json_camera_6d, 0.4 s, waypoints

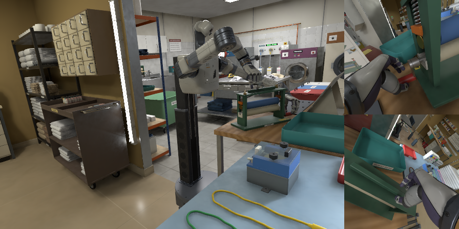R 502 -168 1254, 8 97 25, 33 21 -92, 17, tips 14 24 125, 15 69 125, 6 43 75, -10 40 66, -21 39 60. L 781 -14 1374, -16 98 -14, -28 9 95, 38, tips 15 -19 124, 24 -72 125, 6 -72 126, -10 -41 66, -22 -39 60. Base. Camera 444, -8 -96 -26
{"right": {"position": [0.502, -0.168, 1.254], "rotation": [0.940, -0.152, 0.306, 0.333, 0.211, -0.919], "gripper": 0.017, "thumb": [0.014, 0.024, 0.125], "index": [0.015, 0.069, 0.125], "middle": [0.006, 0.043, 0.075], "ring": [-0.010, 0.040, 0.066], "little": [-0.021, 0.039, 0.060]}, "left": {"position": [0.781, -0.014, 1.374], "rotation": [-0.945, -0.192, -0.263, -0.284, 0.093, 0.954], "gripper": 0.038, "thumb": [0.015, -0.019, 0.124], "index": [0.024, -0.072, 0.125], "middle": [0.006, -0.072, 0.126], "ring": [-0.010, -0.041, 0.066], "little": [-0.022, -0.039, 0.060]}, "base": [0.000, 0.000, 0.000]}

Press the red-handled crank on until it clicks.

{"right": {"position": [0.504, -0.152, 1.259], "rotation": [0.939, -0.155, 0.307, 0.335, 0.211, -0.918], "gripper": 0.017, "thumb": [0.015, 0.024, 0.124], "index": [0.015, 0.070, 0.125], "middle": [0.006, 0.043, 0.075], "ring": [-0.010, 0.040, 0.066], "little": [-0.021, 0.039, 0.060]}, "left": {"position": [0.780, -0.022, 1.373], "rotation": [-0.946, -0.190, -0.264, -0.285, 0.094, 0.954], "gripper": 0.035, "thumb": [0.015, -0.022, 0.125], "index": [0.024, -0.072, 0.126], "middle": [0.006, -0.072, 0.126], "ring": [-0.010, -0.041, 0.066], "little": [-0.021, -0.039, 0.059]}, "base": [0.000, 0.000, 0.000]}
